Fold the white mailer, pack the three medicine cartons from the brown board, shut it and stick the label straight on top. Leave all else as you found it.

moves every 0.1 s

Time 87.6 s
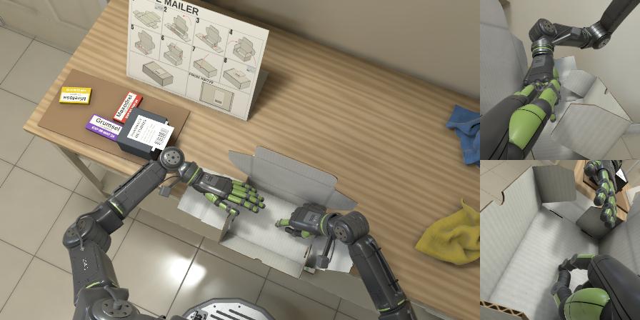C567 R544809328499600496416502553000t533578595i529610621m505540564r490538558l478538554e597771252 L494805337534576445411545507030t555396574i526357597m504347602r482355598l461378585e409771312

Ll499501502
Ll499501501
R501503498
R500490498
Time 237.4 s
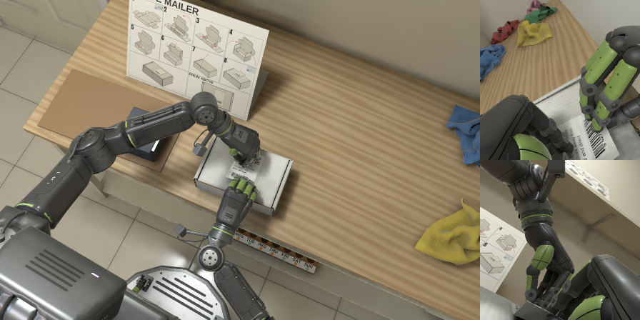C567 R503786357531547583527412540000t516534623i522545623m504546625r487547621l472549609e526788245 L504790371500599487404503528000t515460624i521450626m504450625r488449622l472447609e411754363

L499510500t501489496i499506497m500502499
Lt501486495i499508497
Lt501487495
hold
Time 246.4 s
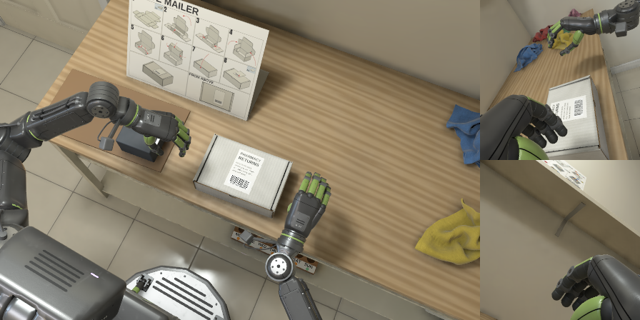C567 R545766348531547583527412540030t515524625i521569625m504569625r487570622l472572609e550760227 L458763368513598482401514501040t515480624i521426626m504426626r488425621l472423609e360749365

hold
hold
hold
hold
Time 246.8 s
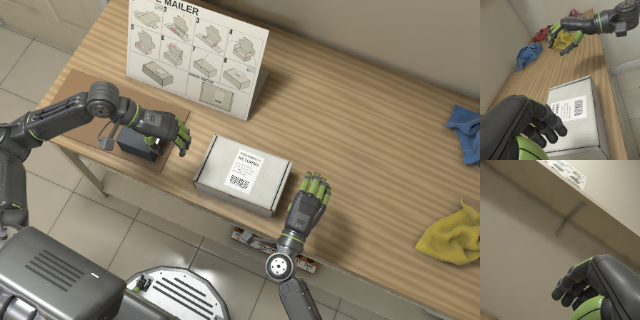C567 R545766349531547583527412540030t515524625i521569625m504569625r487570622l472572609e550760227 L458763368513598482401514501040t515480624i521426626m504426626r488425621l472423609e360749365

hold
hold
hold
hold
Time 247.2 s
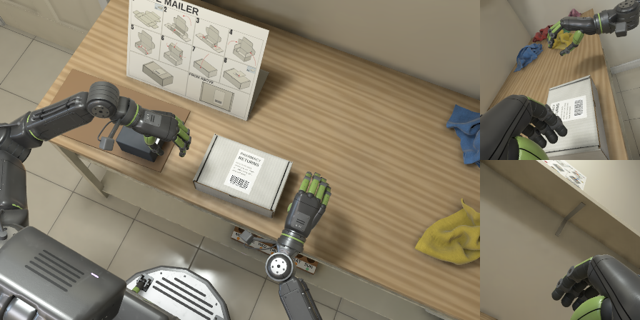C567 R545766349531547583527412540030t515524625i521569625m504569625r487570622l472572609e550760227 L458763368513598482401514501040t515480624i521426626m504426626r488425621l472423609e360749365

done
